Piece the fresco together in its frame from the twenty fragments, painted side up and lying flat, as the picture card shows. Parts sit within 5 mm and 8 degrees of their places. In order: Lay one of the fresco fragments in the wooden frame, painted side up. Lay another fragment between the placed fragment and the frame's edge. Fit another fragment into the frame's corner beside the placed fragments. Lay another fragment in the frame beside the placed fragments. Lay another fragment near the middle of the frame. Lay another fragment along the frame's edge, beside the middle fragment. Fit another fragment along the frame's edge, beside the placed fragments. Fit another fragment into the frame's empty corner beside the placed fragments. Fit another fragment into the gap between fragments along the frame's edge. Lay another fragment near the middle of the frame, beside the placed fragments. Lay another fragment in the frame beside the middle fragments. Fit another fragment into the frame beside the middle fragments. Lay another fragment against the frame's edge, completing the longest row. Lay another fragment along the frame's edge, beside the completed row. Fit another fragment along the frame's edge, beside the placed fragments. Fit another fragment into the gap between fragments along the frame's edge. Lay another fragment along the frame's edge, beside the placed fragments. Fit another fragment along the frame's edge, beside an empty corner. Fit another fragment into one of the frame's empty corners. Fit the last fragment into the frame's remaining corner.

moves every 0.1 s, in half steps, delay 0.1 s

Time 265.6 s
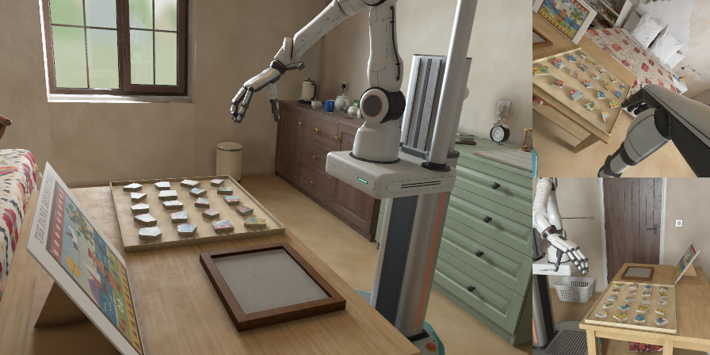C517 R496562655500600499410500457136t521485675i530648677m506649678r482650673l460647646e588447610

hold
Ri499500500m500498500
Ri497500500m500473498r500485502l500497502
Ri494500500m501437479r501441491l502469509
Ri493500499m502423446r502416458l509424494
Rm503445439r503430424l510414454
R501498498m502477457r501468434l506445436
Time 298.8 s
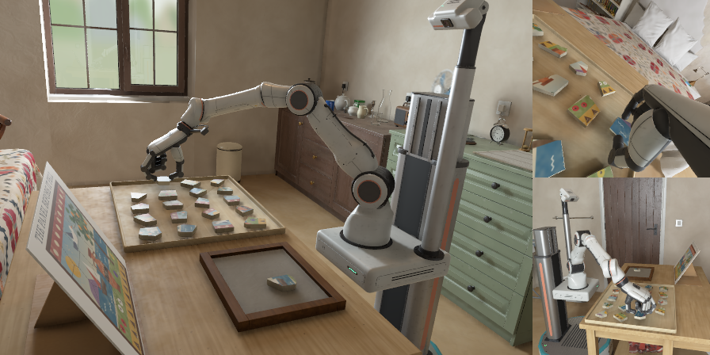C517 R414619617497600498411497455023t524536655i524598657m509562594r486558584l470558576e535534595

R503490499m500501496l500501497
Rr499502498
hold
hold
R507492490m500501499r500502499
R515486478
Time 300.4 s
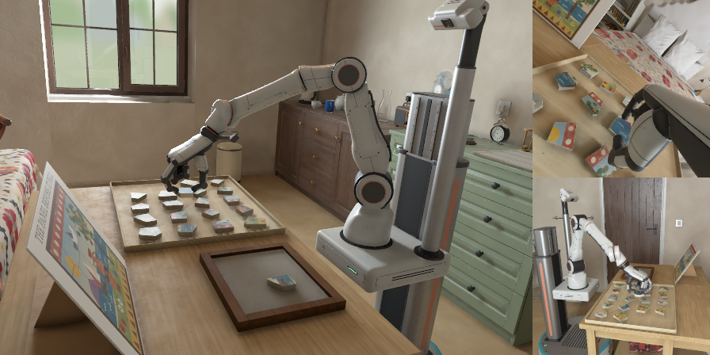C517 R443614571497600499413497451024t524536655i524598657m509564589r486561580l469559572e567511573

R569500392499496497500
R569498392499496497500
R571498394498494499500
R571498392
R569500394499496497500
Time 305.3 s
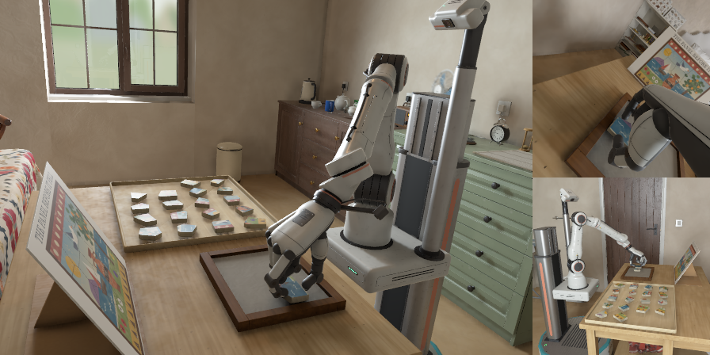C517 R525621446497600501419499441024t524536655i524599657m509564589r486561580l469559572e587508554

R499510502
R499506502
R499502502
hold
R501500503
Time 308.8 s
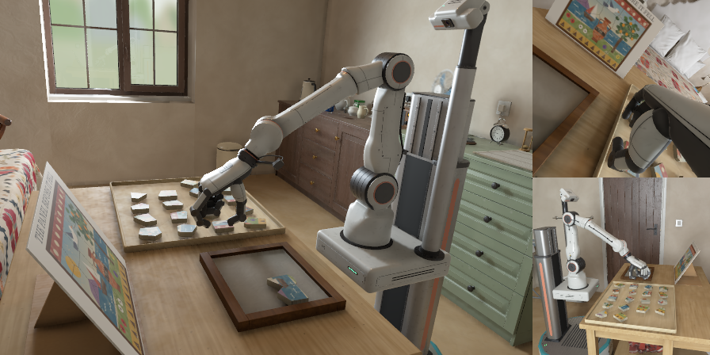C517 R474617521498600499408497460029t523532655i523601657m509562605r486557594l470555584e592507567

R425500613504510501500
R427500611504510501500
R426500611501510503500
R426498611501510503500
R426498611502510501500
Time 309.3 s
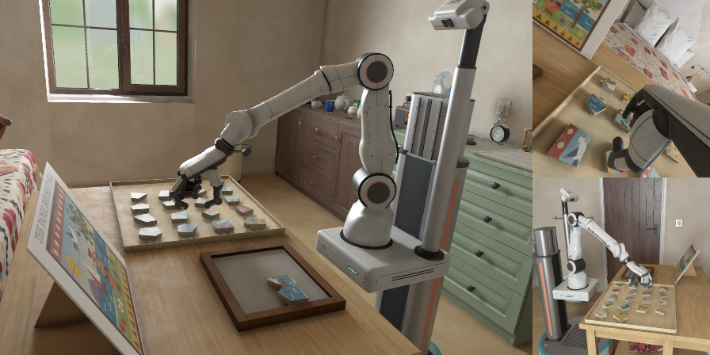C517 R451617555498600499405498469029t523532655i523601657m509562605r486557594l470555584e574509568

R426500611502510501500
R426500611501510503500
R429502606501510503500
R435504595501510503500
R447506576501508503500
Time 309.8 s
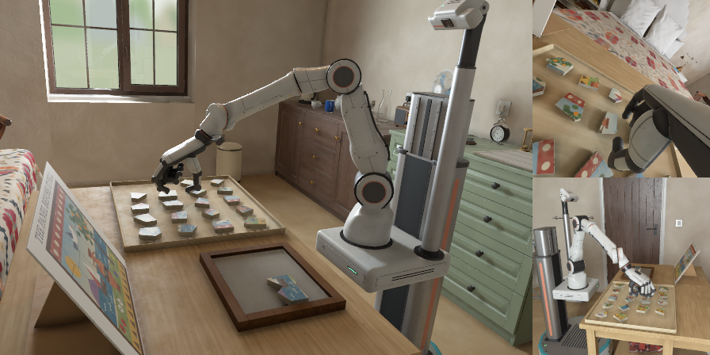C517 R433617582498600499403498477029t523532655i523601657m509562605r486557594l470555584e559514575

R461506557
R477504533503504503500
R490502513
R497498501
hold
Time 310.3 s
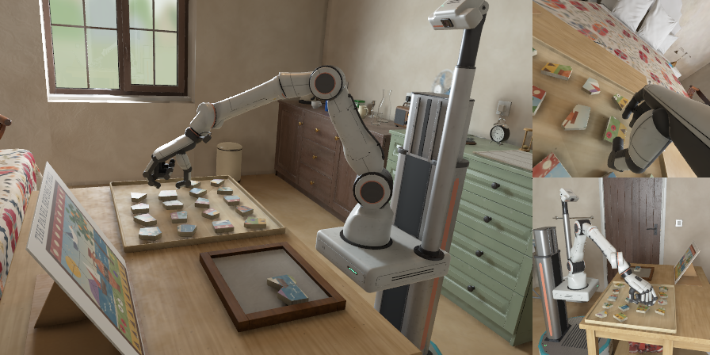C517 R423619596497600499402497481029t523532655i523601657m509562605r486557594l470555584e550519580

R503498499500500500500
hold
hold
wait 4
R503498497
hold
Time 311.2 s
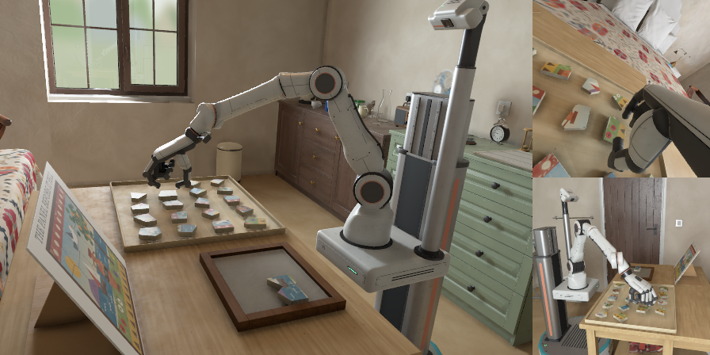C517 R423619595497600499402497481029t523532655i523601657m509562605r486557594l470555584e550519580

hold
hold
Rt498497506i498504506
R503500499t496497507i498505508
R502506501t497498505
R502512501t498499502
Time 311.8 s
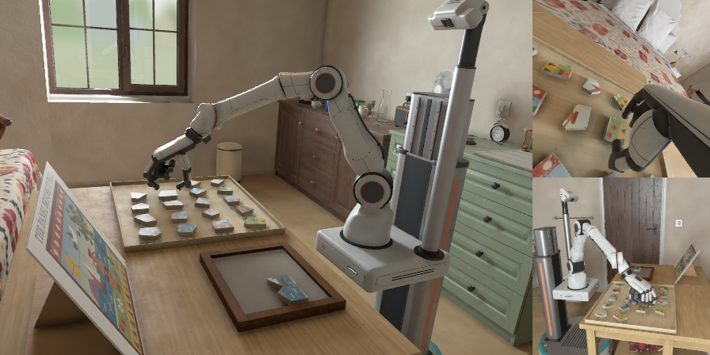C517 R423620595497600499402497481034t520529661i521606664m509562605r486557594l470555584e550519580

R502516501t499499501
R503516499
R502516501t502499501
R502512501
hold
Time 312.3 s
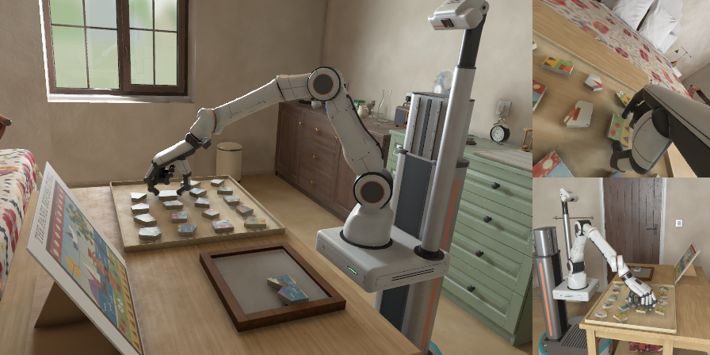C517 R423624595498600499402498481035t520528663i521606665m509562605r486557594l470555584e549519580

hold
R503498499
hold
Rt501502495i501497495
Rt502505492i502495492
R502500501t501504495i501498498
Rt500502503i500498503m500500499r500500499
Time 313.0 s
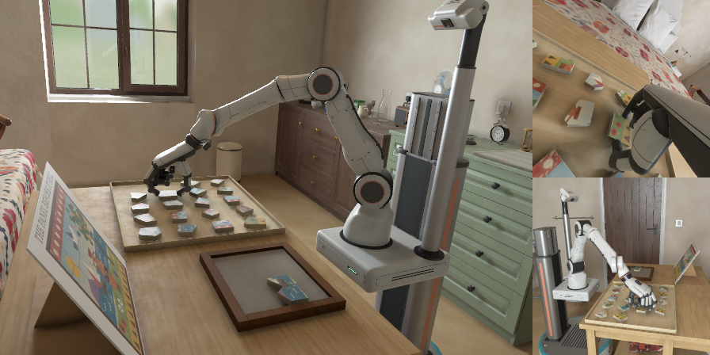C517 R423625595497600499402497481033t522529659i522604660m509562605r486557594l470555584e548520580

Rt499502504i500497504m500500496r500500496l501501497
Rt499502502i500495499m500499495
Rt500505498m500500495r500500496l501501496
R503500499i501494497m500500495r500500496l500500497
R503494499t501506498m500500496r500500496l500500497
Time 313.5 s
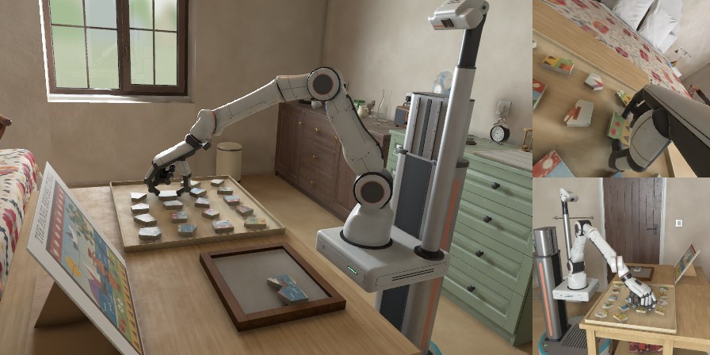C517 R423625595497600499402497481032t522530660i522604662m509562600r486557590l470556581e548520580

R503486499t501506498i501493498m500500496r500501496l500501497
R500476500t501507498m500500496r500501496l501501497
R502474501t500502500i500499500m500500496l500501497
R502472501m500501498r499502498
R503476499t500502499i500498499
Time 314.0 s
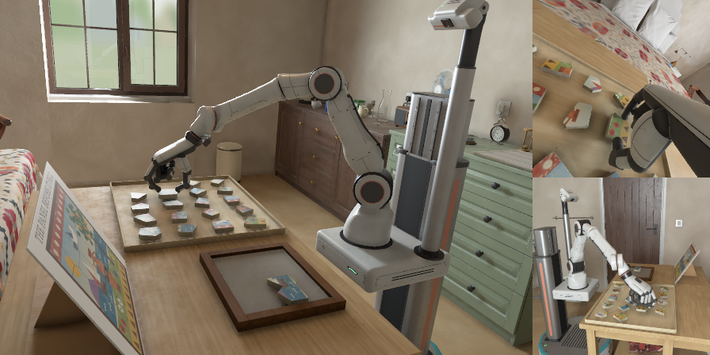C517 R423620595497600499402497481027t522533659i523600661m509562593r486558584l470558576e550519580

R501482498t501503498i501497498m500501499r499502499
Rt501503498i501497498r500501498l500501499
R502496501t501503498i501497498m500500498r500501498l500501498
Rt501500497i500501498m500499513r500498511l501497510
Ri500496499r500497512
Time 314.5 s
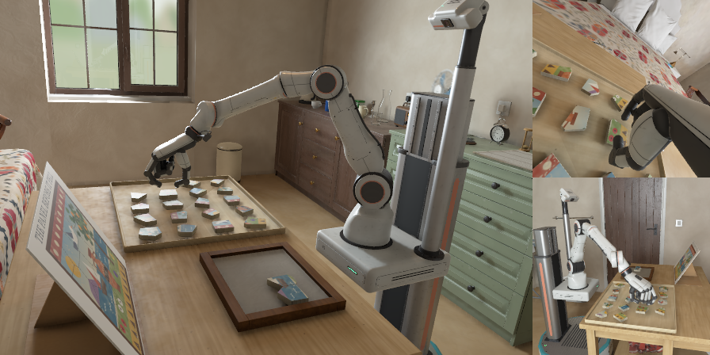C517 R423618595497600499402497481022t523536657i524597658m509563592r486560582l469559574e551518580

Rt501500499i501494499
Rt501505500
Ri501494500m500500501
Ri500495500
Rt499502500i500495500
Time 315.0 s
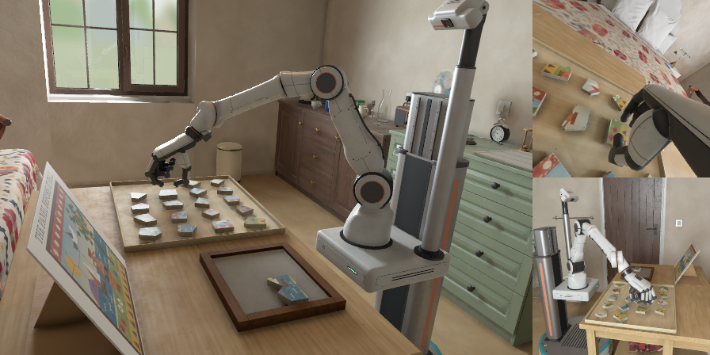C517 R423618595497600499402497481015t525540655i525590657m509562605r486557594l470555585e551518580

Rt499503500i500494500
Rt500503500i501494500
Rt500504500i501494500
Rt500504500i501494500
Rt500505500i500494500
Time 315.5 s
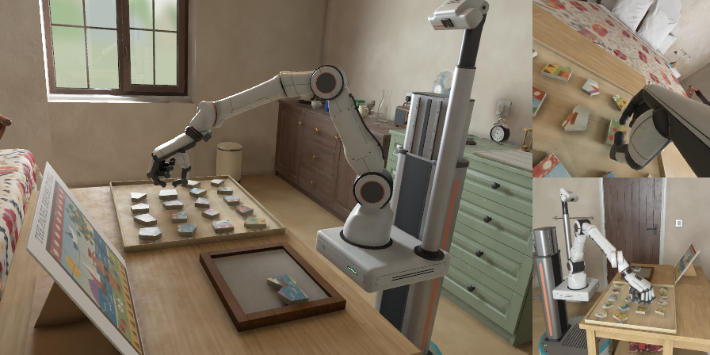C517 R423618595497600499402497481007t524544655i526582657m509562605r486557594l470555585e551518580

Rt500505499i500494499
Rt500505499i500495499
Rt500505500
R503496499t500501500i499506500
R510488503t500494500i498513500
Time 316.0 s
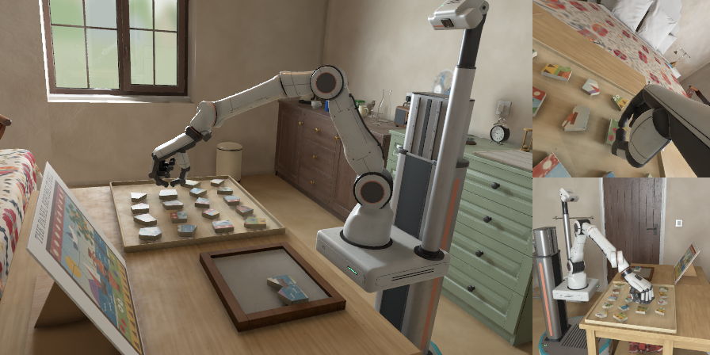C517 R423618595497600499402497481000t524552654i526575657m509562605r486557594l470555585e551518580

R520478508t500487501i498517500
R535462515501500498500t499483502i498518500
R543454518501500496500t499487500i498513500
R535460515501500496500
R520478508t500497499
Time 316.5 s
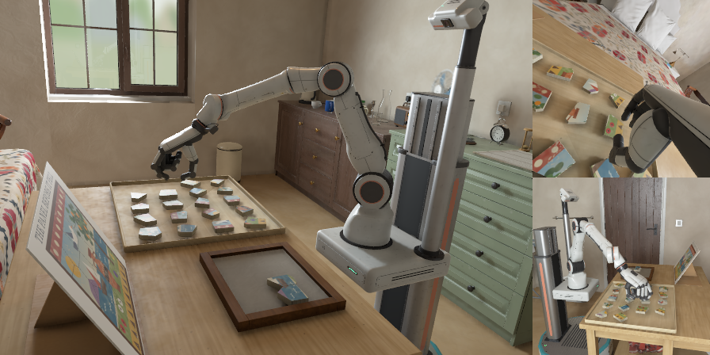C517 R430610598498600500402498481023t524536656i524598657m509562605r486557594l470555585e557515579

R510490503
R504496501501500498500
hold
hold
hold
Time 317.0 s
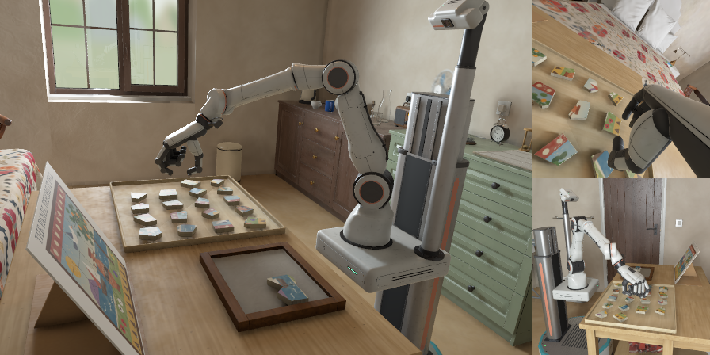C517 R432608600499600500402499481027t523533655i523600657m509562605r486557594l470555585e559514579

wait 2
R498498499t499497503i499503503
R494498498t497495508i498506508
R487500496499498502500
R479506493499496502500t497499503
R473522494499494502500t498500501
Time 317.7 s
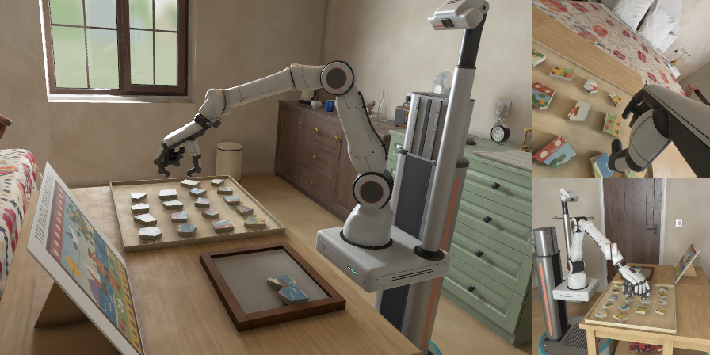C517 R430608599499600500402499480035t521528662i521606665m509562605r486557594l470555585e556515579

R471538493499494504500
R476542495499496504500t501499501
R482538497t502499501
R490524497499498502500
R496512499
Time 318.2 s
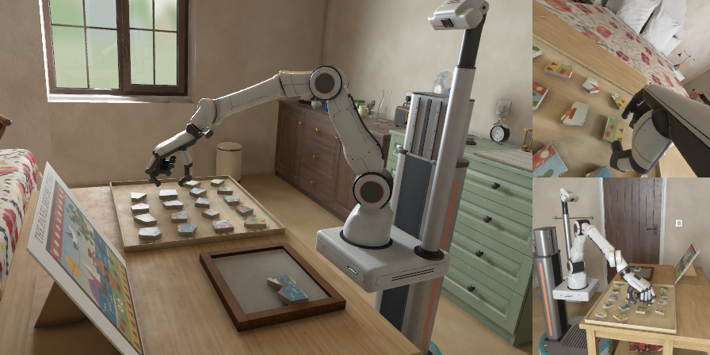C517 R423618598498600499403498476035t521527663i521606665m509562605r486557594l470555585e549520582

hold
hold
hold
R503498499
hold
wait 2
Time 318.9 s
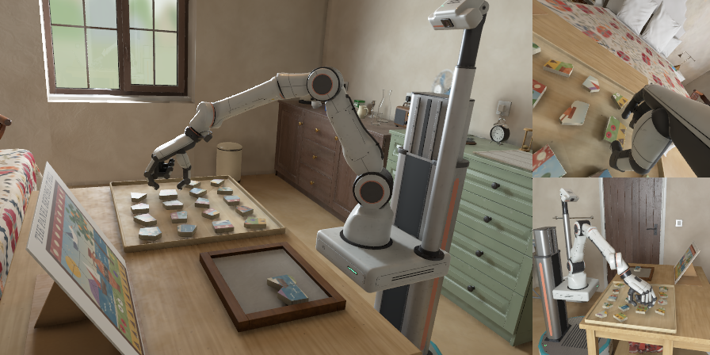C517 R423619598498600499403497476036t521527664i521606665m509562605r486557594l470555585e548520582

hold
R502502501499500502500
R502506501
R504510499
R503516499502502501500
R502518501
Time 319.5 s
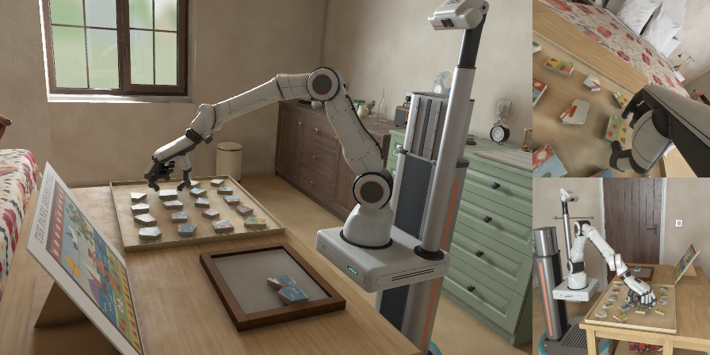C517 R423621598497600499403497476036t521527664i521606665m509562605r486557594l470555585e548520582

R501516498
R502512501
R503506499
hold
R503498499
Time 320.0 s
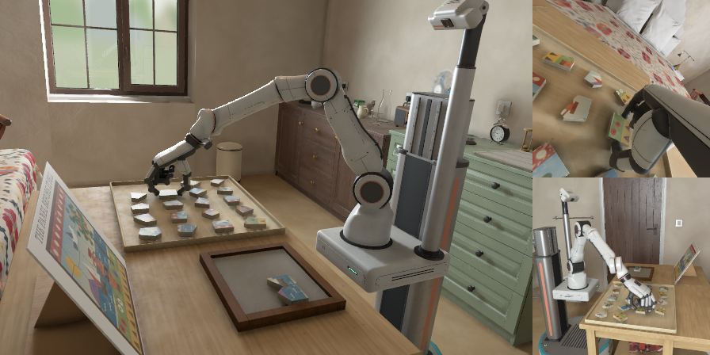C517 R423625598497600500403497477036t521527664i521606665m509562605r486557594l470555585e547521582

hold
Rt501503495i501497495
R502500501t502505491i502495491
Rt502504493i501497495
Rt500501503i500498503m500500499r500500499l500500499
R501498498t499503505i500496505m500500496r500501496l501501497
Rt499506503i500493502m500499495r500500496l501501496
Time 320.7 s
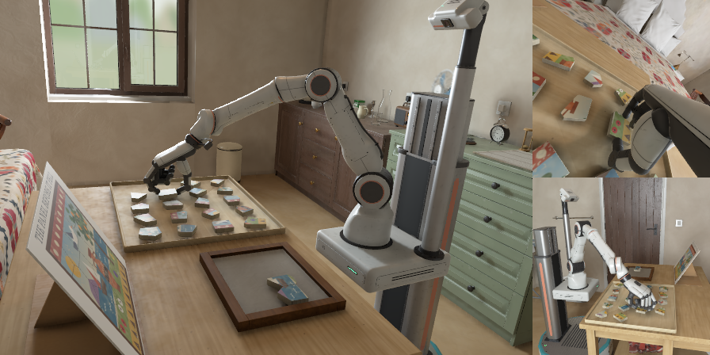C517 R423625598497600499403497477032t523530657i522604660m509562605r486557594l470555585e547521582

Ri501493499m500500495r500500496l501501496
R503500499t500509497i501493497m500500495r500500496l501501496
R503496499m500500496r500501496
R503488499m500500496r500501496l501501497
R502478501t501507498m500500496r500501496l500501497
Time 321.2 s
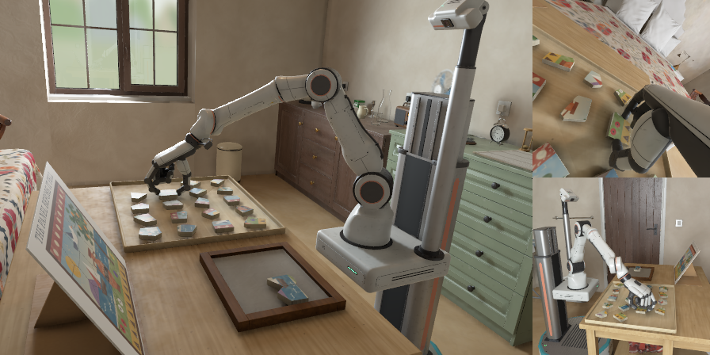C517 R423625598497600500403497477031t522530661i522603662m509562597r486557587l470557579e547520582

R502472501m500500496r500501496l500501497
R502472501m500500496r500501496l500501497
R503474499m500501496l500501497
R503480499i501494498r499501498
Rt500505498m500502498r499502498
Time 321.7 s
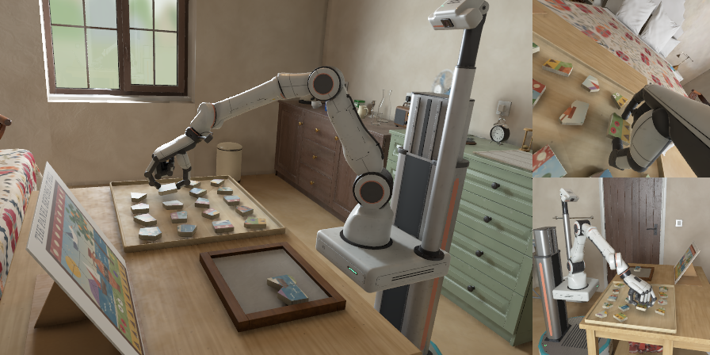C517 R423619598497600499403497477028t522532660i522602662m509562591r486559581l470559574e549519581

R500496500
hold
hold
R509494492500502500500
R519490479500506500500
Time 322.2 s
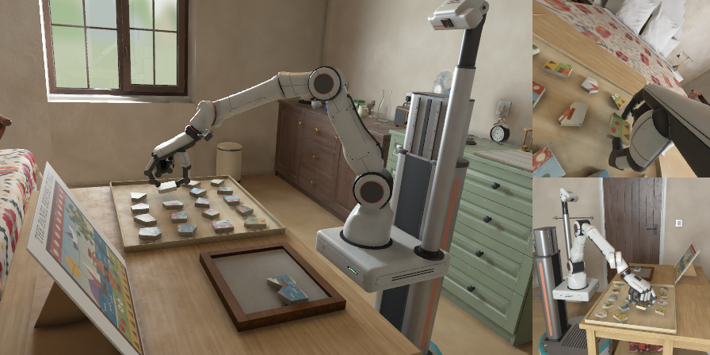C517 R423618598497600500403497477029t522533659i522602661m509564589r486560580l469559573e549519581

R538486453500512500500
R555484431500520500500
R562488421500524500500
R564494424500522500500
R561498425501520498500
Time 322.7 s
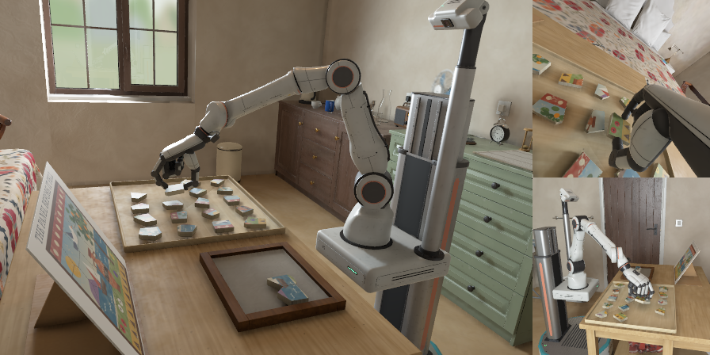C517 R433615584496600499400496491029t522533659i522602661m509564589r486560580l469559573e563512573

R556498429501520498500
R552498434501520498500
R551498436501518498500
R551498436501518498500
R552498434501518498500
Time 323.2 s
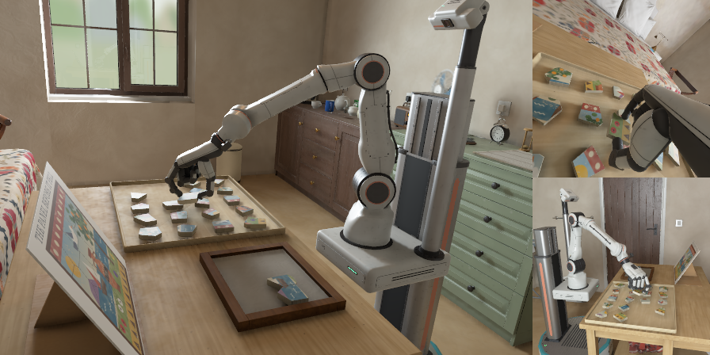C517 R448615565496600500401496510029t522533659i522602661m509564589r486560580l469559573e579508567

R552500433501520498500
R560500422501522496500
R567500414499526496500
R573498408499528497500
R577500402501528498500
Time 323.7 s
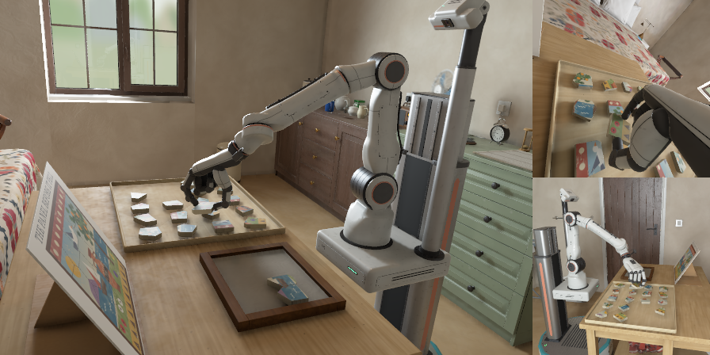C517 R467615543497600501406497533029t522533659i522602661m509564589r486560580l469559573e591507566

R577500400501528496500
R575500400499528496500
R575500402497528495500
R577502400497530495500
R577502400499530496500
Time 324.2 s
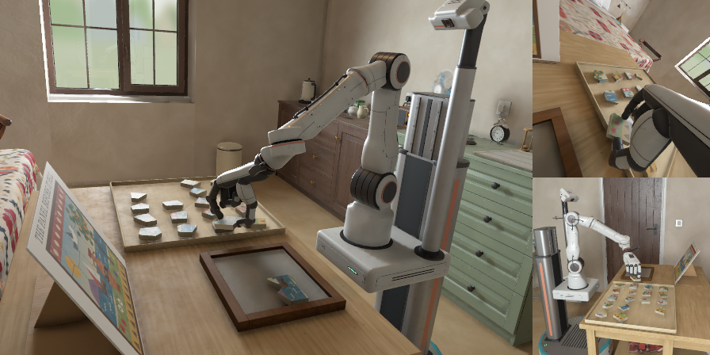C517 R488615516496600502419495558029t522533659i522602661m509564589r486560580l469559573e588507563

R577502400500528494500t500504499i501493497r500501499
R580502399498528493500
R580500399498530493500
R577500400499530496500
R578502399499528496500
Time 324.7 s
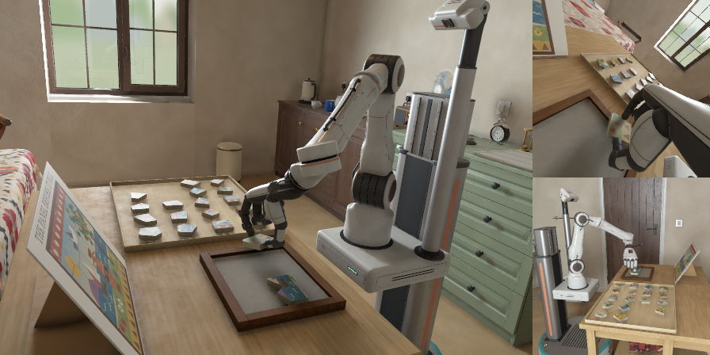C517 R507615492496600503436495577030t522532659i523601661m509564589r486561579l469559572e583509550

R580502399497528495500
R579502401497530495500
R573508408497528495500
R567512414497524495500
R555512431499520496500
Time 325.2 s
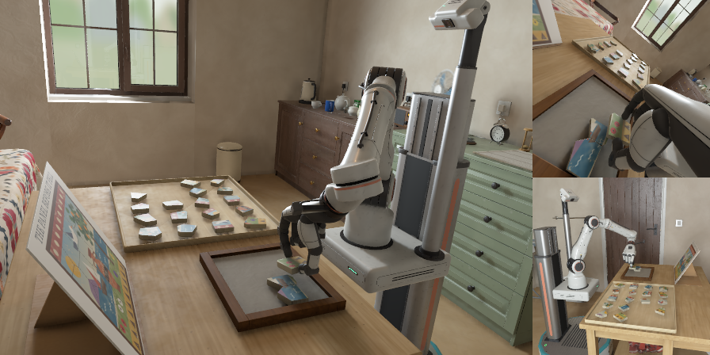C517 R528615465497600504460495591030t522532659i523601661m509564589r486561579l469559572e579517527

R541510450499514496500
R524508470497508495500
R512504487
R505500497497502497500
hold
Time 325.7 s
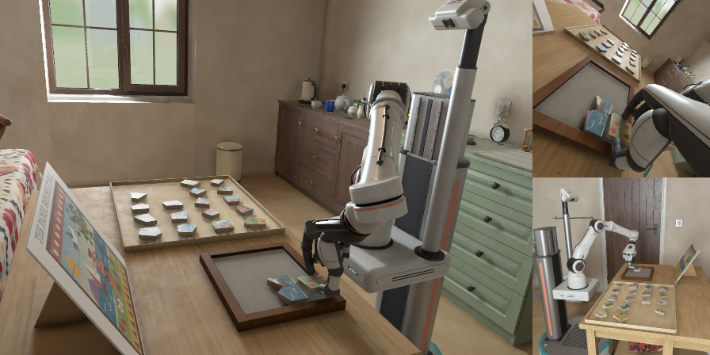C517 R538618453499600505471495595030t522532659i523601661m509564589r486561579l469559572e579524516

hold
hold
hold
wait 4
R501498504
hold
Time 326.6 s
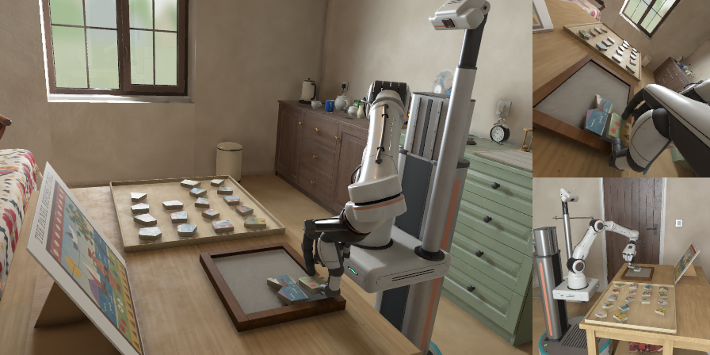C517 R538618453499600504471496596030t522532659i523601661m509564589r486561579l469559572e579524516

hold
hold
R499498502503500503500
R499498502508498509500
R502498501512498514500
R503496499516498517500
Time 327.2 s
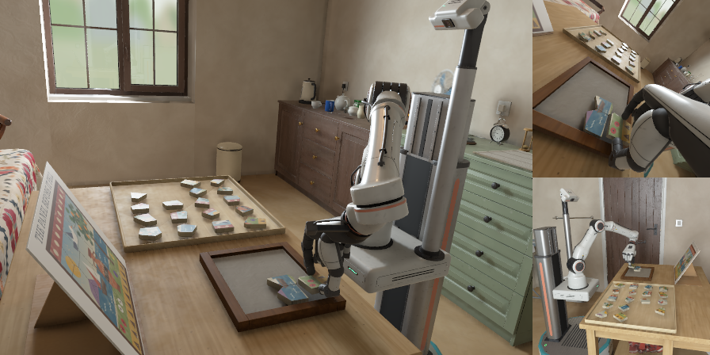C517 R538618453497600507471492595030t522532659i523601661m509564589r486561579l469559572e579525515

R500498500513498512500
R499500502508500507500
hold
hold
hold
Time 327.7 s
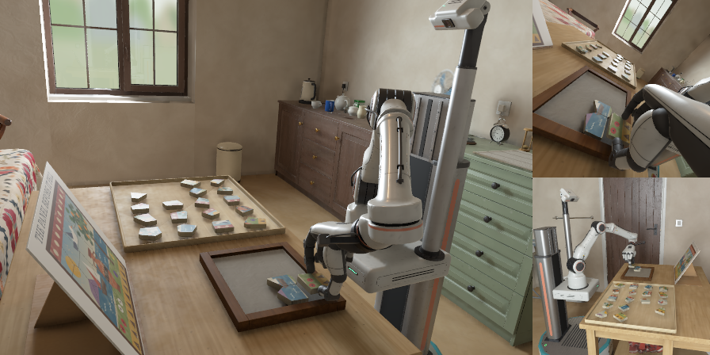C517 R538618453487598516471481594030t522532659i523601661m509564589r486561579l469559572e580528510

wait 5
R500500500
R500502500
R501506503
R501506503
R499506502
R497506501
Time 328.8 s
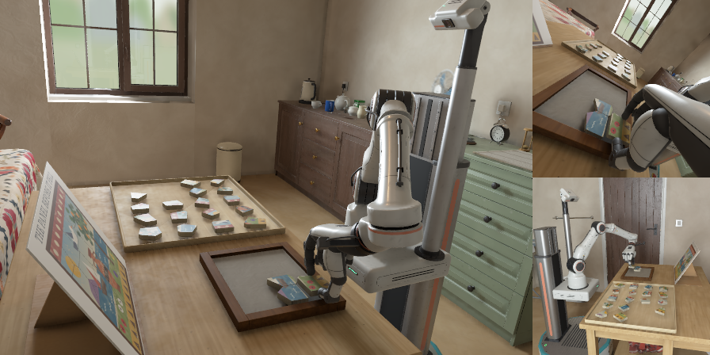C517 R538619453487598516471481594030t522532659i523601661m509564589r486561579l469559572e580528510

R496506501
R497506501497500501500
R499504502
R501502504494500498500
R501504504490500497500
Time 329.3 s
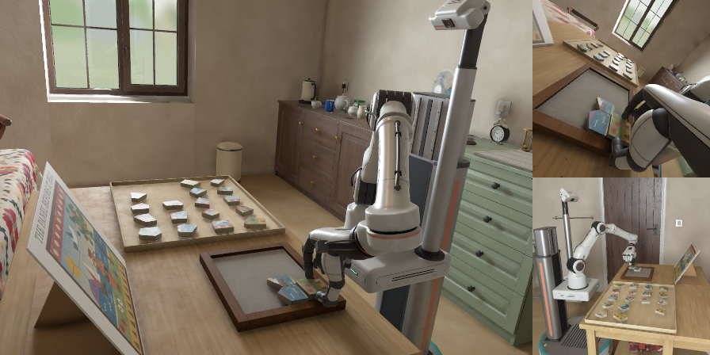C517 R537621453487598515471482594029t522532659i523601661m509564589r486561579l469559572e580528510

R501504504489500496500
R503504505490500497500
R503504505494500498500i501493497
R501502503
hold
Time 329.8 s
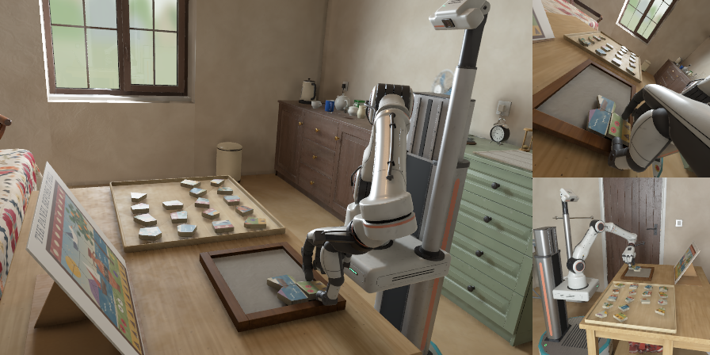C517 R537622453489599507471491595029t523532658i523601661m509564589r486561579l469559572e580525514

hold
R501498503t499503500i501494498
R501494503t500501500i501498499
R501488503t500500501i500501501
R499484502500500500500t499500502i499502503
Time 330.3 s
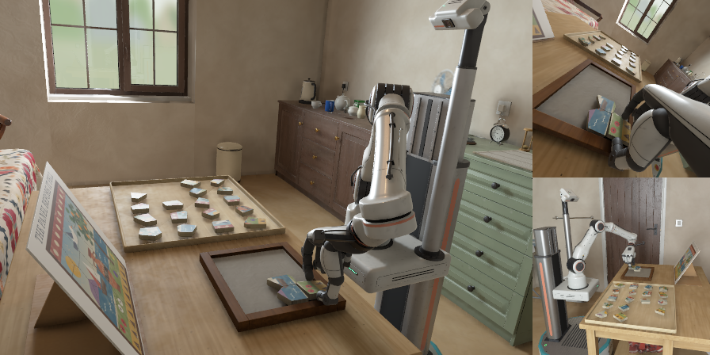C517 R537622453490599507471490595030t523532659i523602661m509564589r486561579l469559572e580525514

R499482502t501498504i499502505
R499484502t497497505m500499504r500499502l500499502
R501482503t497497503i499502501m500498509r500495505l501496504
R501478503i500502500m500497511r500497508l501498507
R501482503t500498500m500499510r500499505l501499504
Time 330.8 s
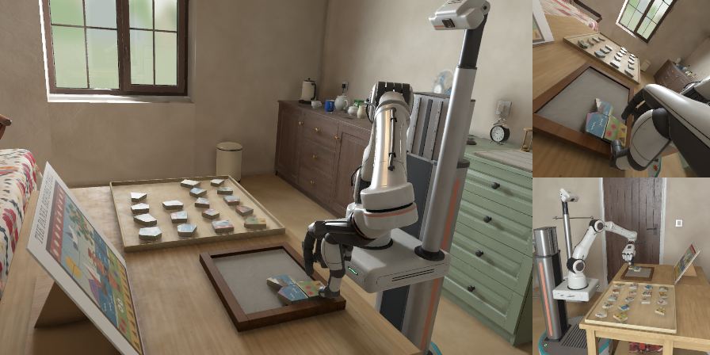C517 R537617453490599507471491595034t520529664i521605665m509562595r486557583l469556575e580524515

R499490502t502498500m500500507r500500503l500500503
Rr500501505l500500502
Rm500500502l500500502
Rm500500501r500501505l501500502
Rr500500503l501500502
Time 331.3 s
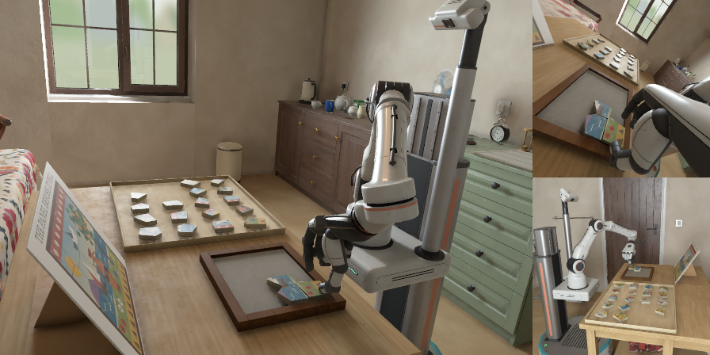C517 R537615453490599507471490595036t522527664i522606665m509561605r486558592l469556581e580524516

R499498504t500503495i500497495r500499502l501499504
R493498508500496500500t500503498i500498499
R481498519500492500500t500506499i501495499m500500498r500500498l501500500
R456498541501484498500t500502498i500500499m500500501r499500500l500501500
R428498563501474496500t500504499i501496498m500500499r500500499l500501499
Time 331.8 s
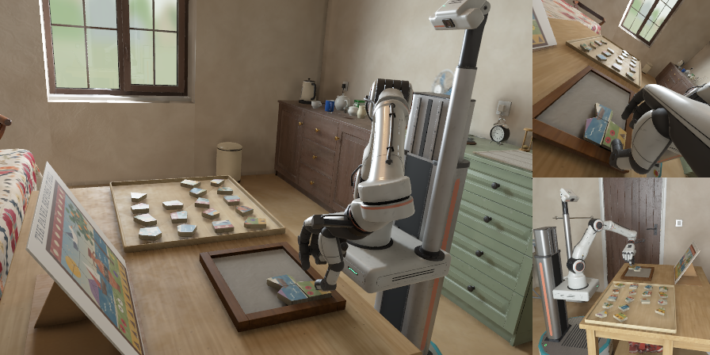C517 R534616456490599507467490594029t522531662i522602663m509562604r486557593l470555584e580523517

R410498579501466496500t501507498i501493497m500500496r500500496l500501497
R404496587501462496500t500498498i500501497m500500501r500500501l500500501
R401496589503462499500t500498500i500501500m500500501r500500501l501499501
R399496588503464499500t500502499i500499499m500500499r500501499l501500499
R399498588503462499500t500499500i500501500m500500501r500500501l501500501
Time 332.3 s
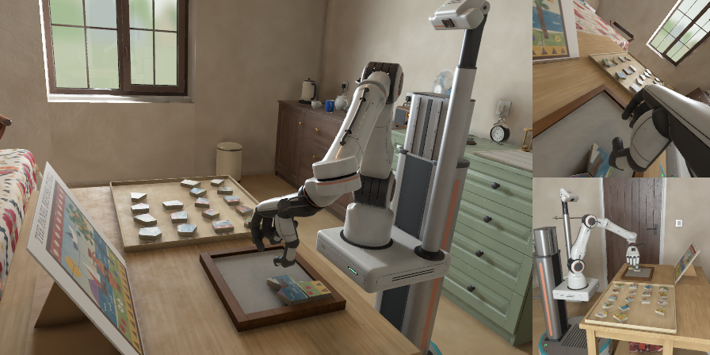C517 R505616479493600504435492576026t522533659i523600660m509562604r486557592l470556583e579512540

R401496589502462501500t501502498i501498498m500500499r500500499l500500499
R401496589501462503500t501496498i500504499m500500503r500499502l500500502
R401496589502462501500r500500501l500500501
R401498589502464501500t500497499
R399496590501464503500
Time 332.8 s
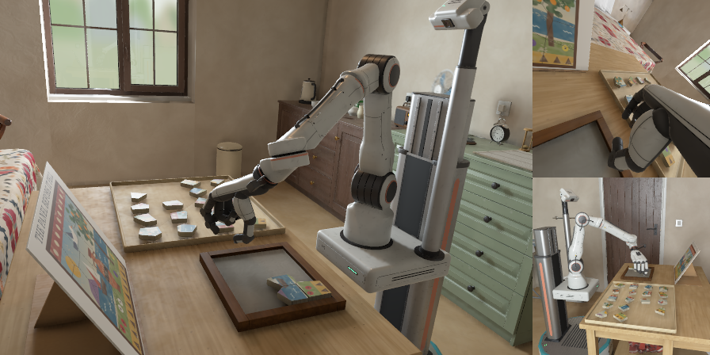C517 R478616502495600503412495547029t523531657i523602658m509561605r486557593l470556584e580508555

R401496589499464502500
R401496589499462502500
R405496583499464502500
R408496580499466502500
R419496571501470504500
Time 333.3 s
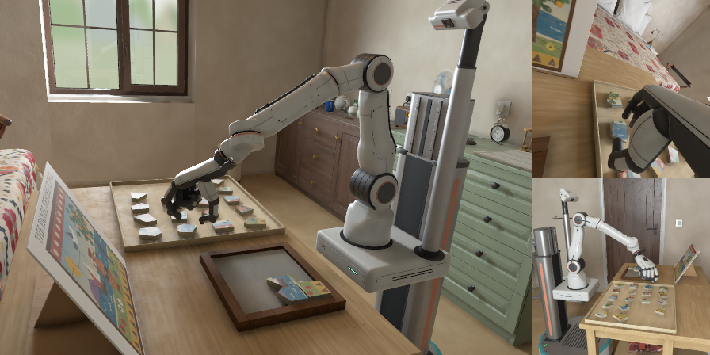C517 R454616522497600501402497517030t523531657i523602658m509561606r486557594l470556584e577508559

R428496563501476504500
R436494558499478504500
R439496554499478502500
R437496554499478502500
R438498552499478504500
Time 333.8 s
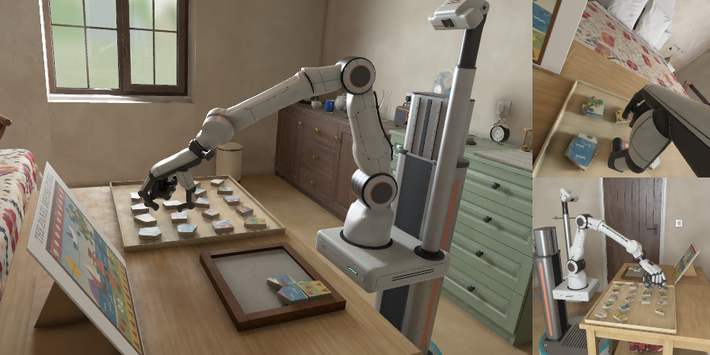C517 R435615538498600500400498493030t523531657i523602658m509561606r486557594l470556584e565511562

R439500554499478504500
R436508558499476502500
R432514558498474499500
R435518553497476501500
R443518547497480503500
